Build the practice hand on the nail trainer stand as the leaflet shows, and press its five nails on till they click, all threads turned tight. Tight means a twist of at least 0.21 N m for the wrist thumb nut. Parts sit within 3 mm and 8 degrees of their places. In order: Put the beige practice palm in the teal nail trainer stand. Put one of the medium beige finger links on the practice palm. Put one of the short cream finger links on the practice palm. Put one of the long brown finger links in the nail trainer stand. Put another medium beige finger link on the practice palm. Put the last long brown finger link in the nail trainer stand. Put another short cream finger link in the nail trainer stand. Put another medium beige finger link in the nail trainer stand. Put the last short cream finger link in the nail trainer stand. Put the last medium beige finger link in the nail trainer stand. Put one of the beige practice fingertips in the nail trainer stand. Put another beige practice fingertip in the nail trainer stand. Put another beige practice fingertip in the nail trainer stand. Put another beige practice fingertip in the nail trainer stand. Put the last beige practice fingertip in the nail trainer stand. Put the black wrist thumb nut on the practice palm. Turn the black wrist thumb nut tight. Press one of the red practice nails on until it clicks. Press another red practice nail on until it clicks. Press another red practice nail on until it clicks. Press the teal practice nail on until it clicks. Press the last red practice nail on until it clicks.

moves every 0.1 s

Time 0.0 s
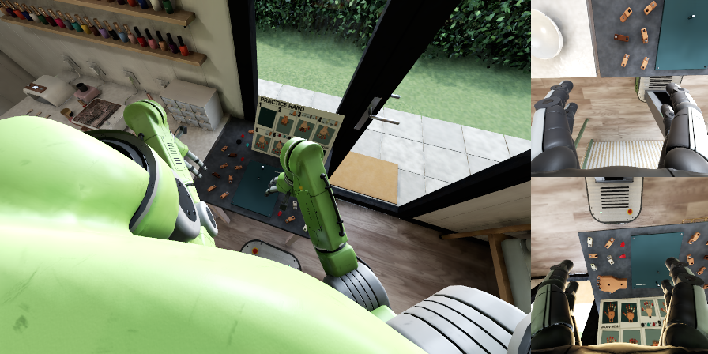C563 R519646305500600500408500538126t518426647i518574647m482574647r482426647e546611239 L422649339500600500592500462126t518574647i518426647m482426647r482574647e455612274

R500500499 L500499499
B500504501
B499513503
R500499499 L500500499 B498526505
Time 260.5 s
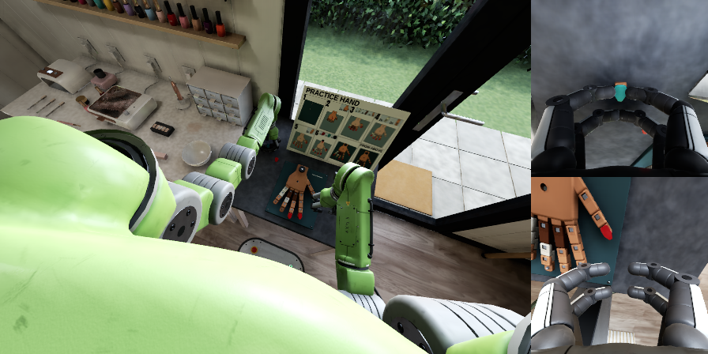C563 R557667302500600500598500482022t519481631i518519630m482518630r482482631e549618226 L502688386499599486599500489011t518514630i518487630m482494630r482506630e478615323

L500487498i500511494m500512493r500488493
L500476495t500492496i500513493m500513492r500487492
L502471480500502500500
L505475462500505500500r500486492
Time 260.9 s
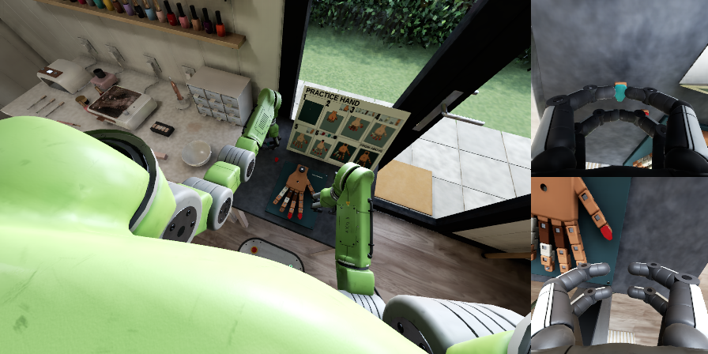C564 R557667301500600500598500482022t519481631i518519630m482518630r482482631e549618226 L503681383499599487599500489011t518514630i518487630m482494630r482506630e477616318

L507484445500507500500
L508492436499508501500
L509497432498509501500
L510498432498509501500
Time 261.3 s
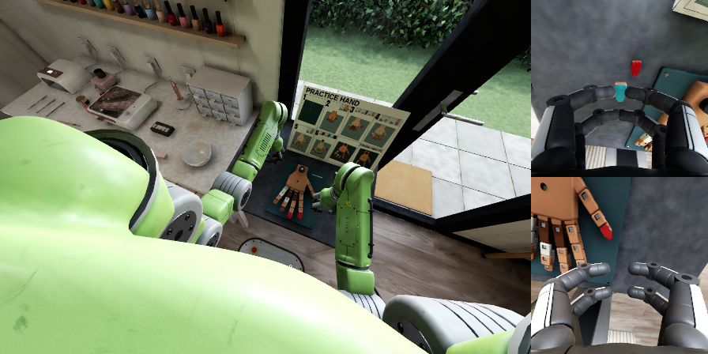C563 R557667302500600500598500482022t519481631i518519630m482518630r482482631e549618226 L506676360497599488598500478010t518514630i518488630m482494631r482505631e474623298

L509499432499509501500
L509499432499509501500
L509499432498509501500
L509499432498509501500
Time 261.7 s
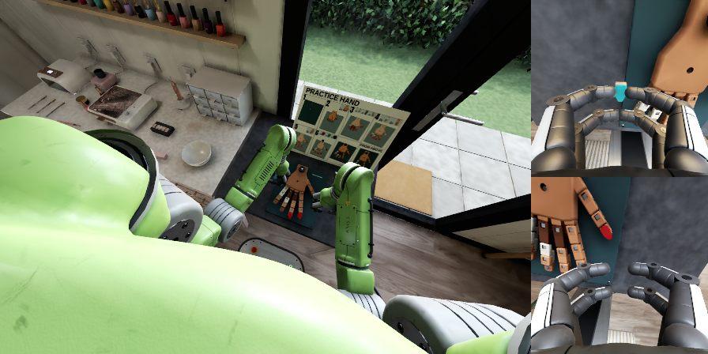C563 R557667302500600500598500482022t519481631i518519630m482518630r482482631e549618227 L509675332495599489594501466010t518514630i518488630m482494631r482505631e467626279

L509499434499508500500
L508500437499508500500
L507503445498507500500
L505506455498506500500
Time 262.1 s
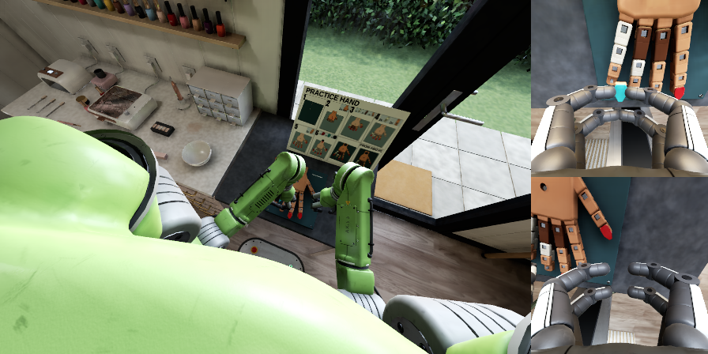C563 R557667302500600500598500482022t519481631i518519630m482518630r482482631e549618227 L513675308493599489590502456010t518514631i518488630m482494631r482505631e458627267

L503511472
L501515486499502500500
L501511496
hold
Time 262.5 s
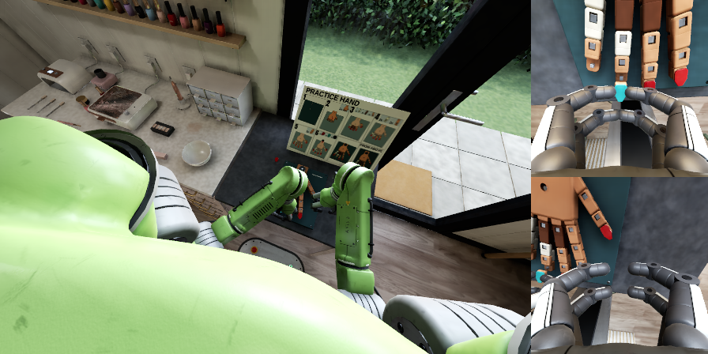C563 R557667302500600500598500482022t519481631i518519630m482518630r482482631e549618227 L513680300492599489588501452010t518514631i518488630m482494631r482505631e455629265

L500500499t501491495i500512494
hold
hold
L500502502502500497500
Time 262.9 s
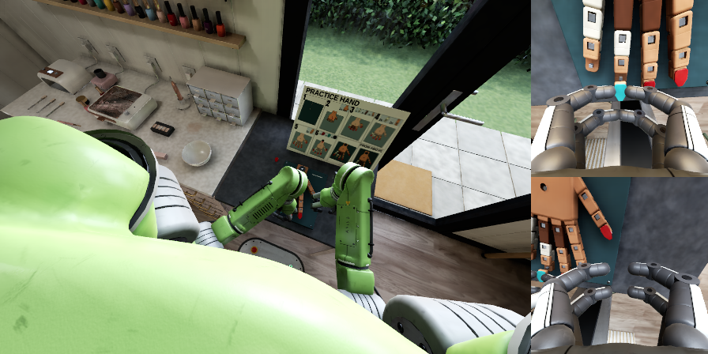C563 R557667302500600500598500482022t519481631i518519630m482518630r482482631e549618227 L514680300493599488588501452010t519514631i518487631m482494631r482505631e455629265

L501505503503500494500
L501505503
L501503502501500498500
hold
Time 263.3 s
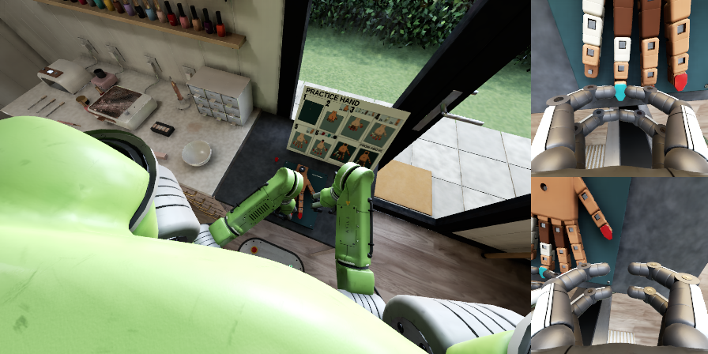C563 R557667302500600500598500482022t519481631i518519630m482518630r482482631e549618227 L514682301498600491588498452010t519513631i518487631m482494631r482505631e453631263

L500501500
hold
L500501499
L500501499
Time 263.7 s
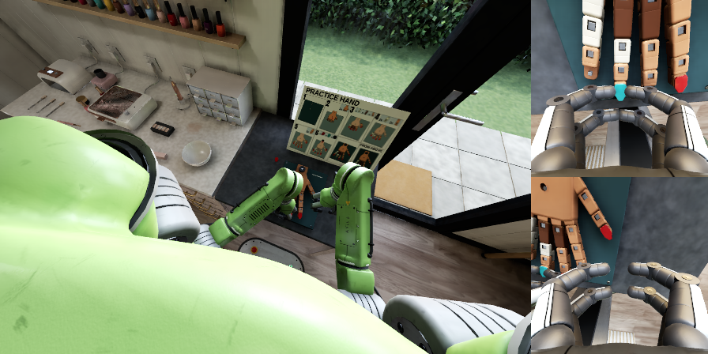C563 R557667302500600500598500482022t519481631i518519630m482518630r482482631e549618227 L514682301498600491588498452010t519513631i518487631m482494631r482505631e453631263

L500501499
hold
hold
hold
L499501499502502498500t499487491i500519488m500519486r500481486
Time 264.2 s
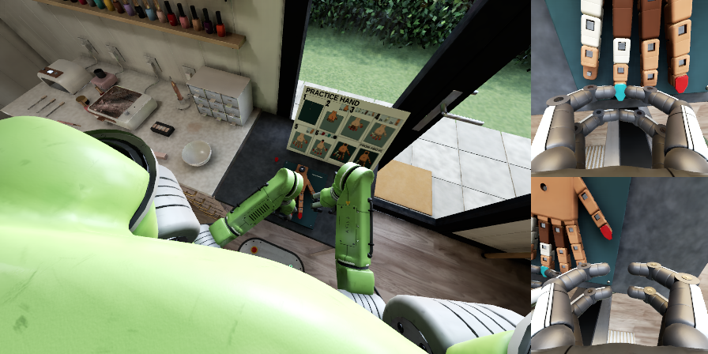C563 R557667302500600500598500482022t519481631i518519630m482518630r482482631e549618227 L514683301498600491588498452010t519513631i518487631m482494631r482505631e453632263

L499501498503504497500t499484489i500523485m500523482r500477482
L499502498m500524482
L499504498t501483488i500524484m500524482r500477482
L499505498
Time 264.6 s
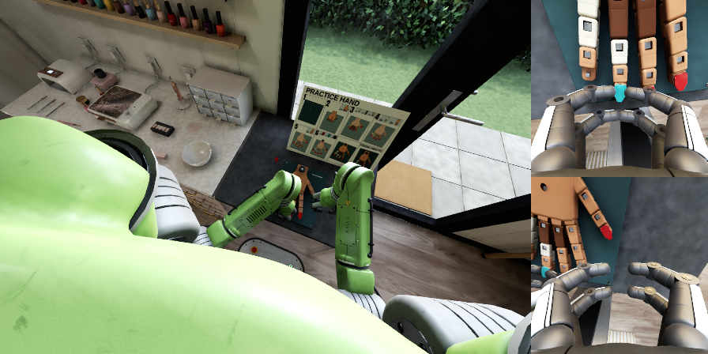C563 R557667302500600500598500482022t519481631i518519630m482518630r482482631e549618227 L515683301501600494586496449010t518513631i518487630m482495630r482505630e451632262

L499506499
L499508500
L499508500
L499508500
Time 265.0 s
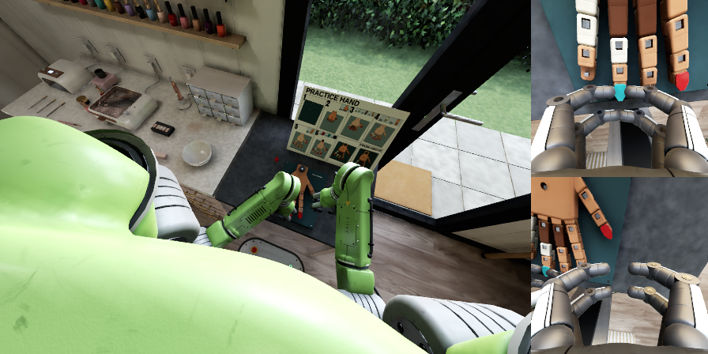C563 R557667302500600500598500482022t519481631i518519630m482518630r482482631e549618227 L515684301501600495586496449011t519513630i518487630m482495630r482505630e451632262

hold
Lt499484490
hold
L499506500
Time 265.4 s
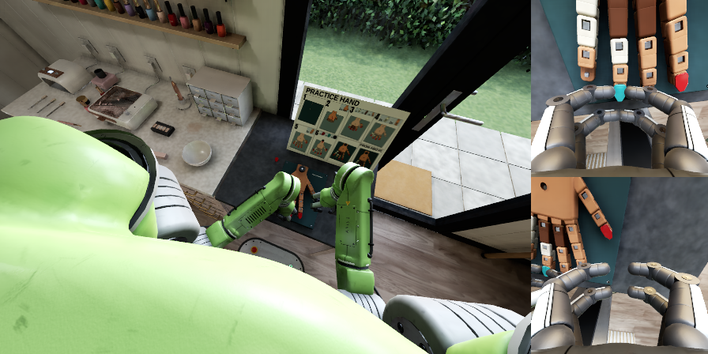C563 R557667302500600500598500482022t519481631i518519630m482518630r482482631e549618227 L515684302502600495586496449011t519513630i518487630m482495630r482505630e451633262

L498503499
L498499499t500487493i500519489m500519487r500481487
L499499499t500496498i500507497m500507497r500493497
Lt500501499i500500499m500501500r500500501
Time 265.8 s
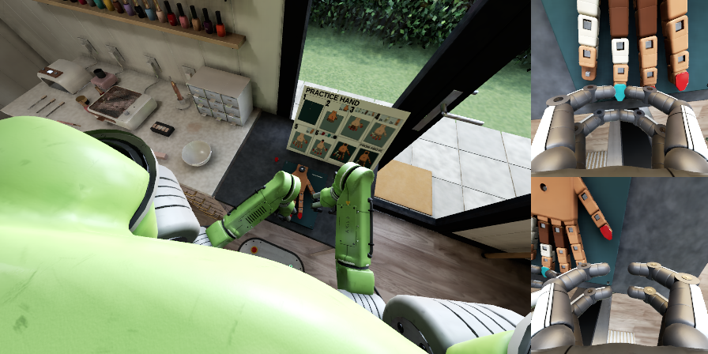C563 R557667302500600500598500482022t519481631i518519630m482518630r482482631e549618227 L514683301501600494586496449010t519513631i518487630m482495631r482505631e451632262

Li500499500m500499500r500501500
Lt500502500i500498500m500499499r500501499
Lt500503500i500497500m500498499r500501499
Lt500506500i500494500m500494499r500506499
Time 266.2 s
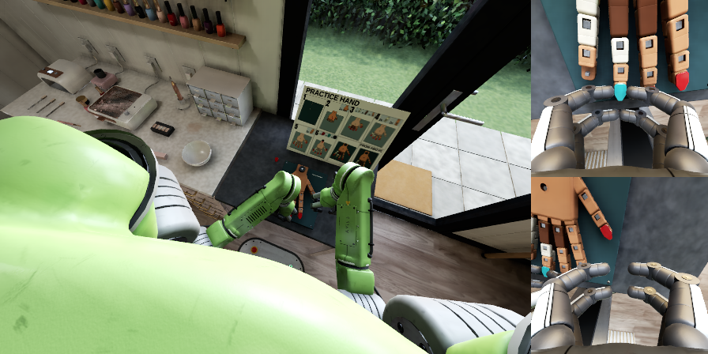C563 R557667302500600500598500482022t519481631i518519630m482518630r482482631e549618227 L514684301500600494586497449016t519516630i518485630m482492631r482508631e451632262

Lt500505500i500494500m500489499r500511499
Lt500502501i500497501m500490500
Lt500499500i500500501
Lt500499500i500501500
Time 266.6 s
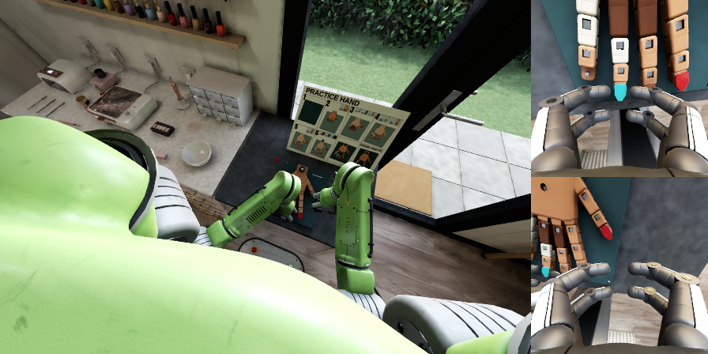C563 R557667302500600500598500482022t519481631i518519630m482518630r482482631e549618227 L514684301500600494586497449022t519519630i518481631m482482630r482518630e451632262

Lt500499500
hold
L499499500
L499498500
L500496499
L500495499
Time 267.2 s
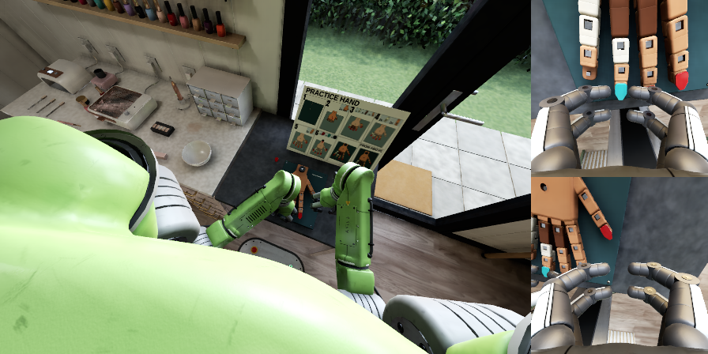C563 R557667302500600500598500482022t519481631i518519630m482518630r482482631e549618227 L514683301500600494586497449021t519518630i518481630m482481630r482518630e451632262

L500496499
hold
hold
hold
hold
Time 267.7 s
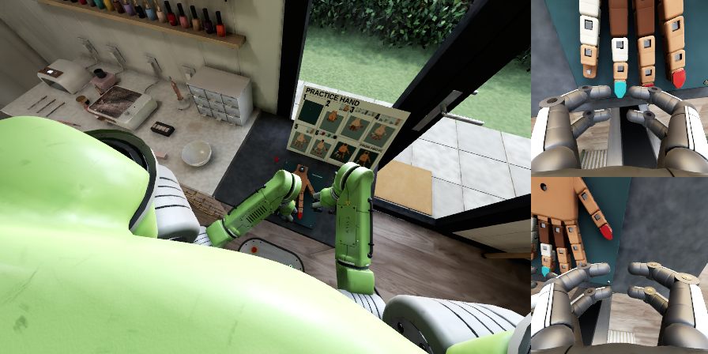C563 R557667302500600500598500482022t519481631i518519630m482518630r482482631e549618227 L514682301500600494586497449021t519518630i518481630m482481630r482518630e451632262

L499489504
L499479511500498500500
L499481527499496500500
L499491544498494500500t500502500i500498500m500498500r500502500
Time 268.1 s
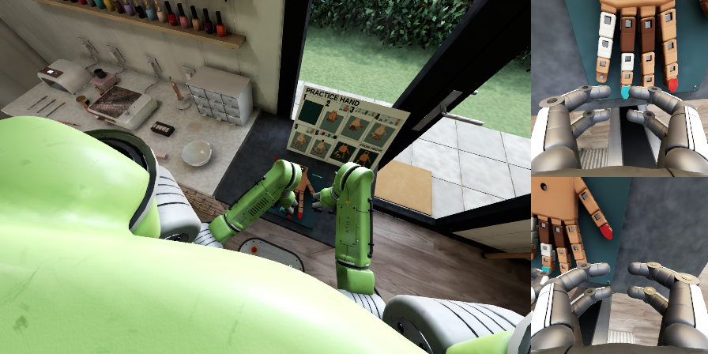C563 R557667302500600500598500482022t519481631i518519630m482518630r482482631e549618227 L514676309501600493588496452021t519518630i518481630m482481631r482518630e454629264

L498498558497492500500
L498502565497491500500
L497504568497491500500
L497504568498491500500
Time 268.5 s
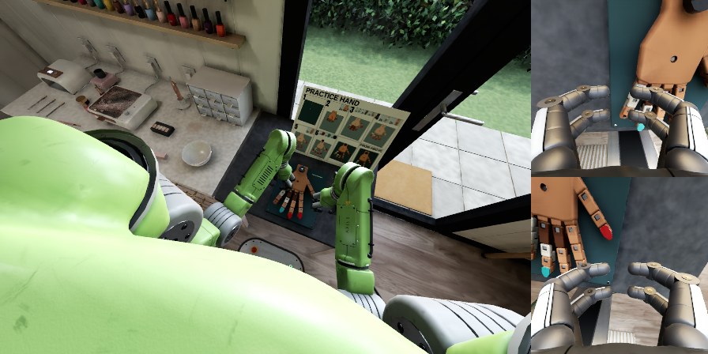C563 R557667302500600500598500482022t519481631i518519630m482518630r482482631e549618226 L513677335502599487593493464025t519520631i518480630m482479631r482520630e467628278

L497503566499491499500
L498503563499491499500
L498504555499492499500
L498504545500493499500
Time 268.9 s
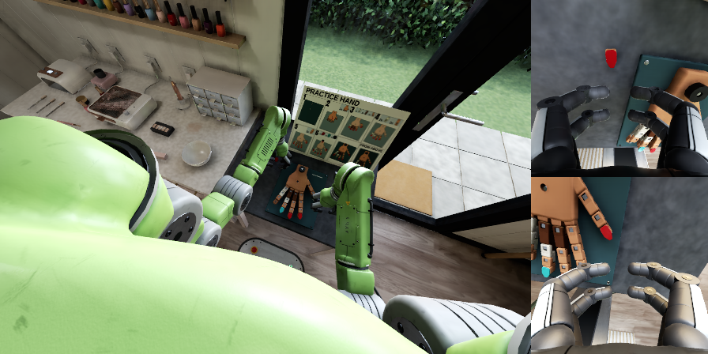C563 R557667302500600500598500482022t519481631i518519630m482518630r482482631e549618226 L512679359505599484597491475025t519520631i518480630m482479631r482520630e475624298

L499507531501495499500
L499508518
L500506507501499500500
hold
